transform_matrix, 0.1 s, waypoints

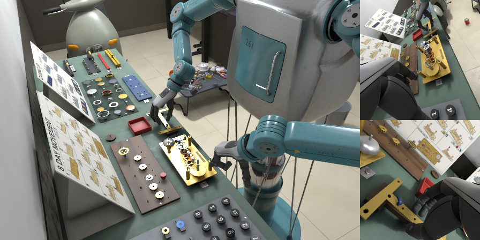R 352 -264 22, 4 0 -100, 100 -1 4, 24, tips 16 27 124, 24 66 125, 6 66 125. L 351 202 136, -1 0 -100, -37 93 0, 71, tips 15 12 123, 15 -105 124, 6 -44 74. Base. Camera 692 640 717, -34 -73 -59, -89 45 -4
right matrix: 0.011 0.999 0.045 0.352 1.000 -0.010 -0.002 -0.264 -0.001 0.045 -0.999 0.022; gripper: 0.024; thumb: 0.016 0.027 0.124; index: 0.024 0.066 0.125; middle: 0.006 0.066 0.125
left matrix: -0.931 -0.366 -0.006 0.351 -0.366 0.931 0.000 0.202 0.006 0.002 -1.000 0.136; gripper: 0.071; thumb: 0.015 0.012 0.123; index: 0.015 -0.105 0.124; middle: 0.006 -0.044 0.074
base: 0.000 0.000 0.000

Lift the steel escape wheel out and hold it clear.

right matrix: -0.004 0.999 0.049 0.352 1.000 0.004 -0.004 -0.264 -0.004 0.049 -0.999 0.022; thumb: 0.015 0.027 0.124
left thumb: 0.016 0.012 0.123; index: 0.015 -0.106 0.124; middle: 0.006 -0.043 0.075
base: -0.001 0.000 0.000
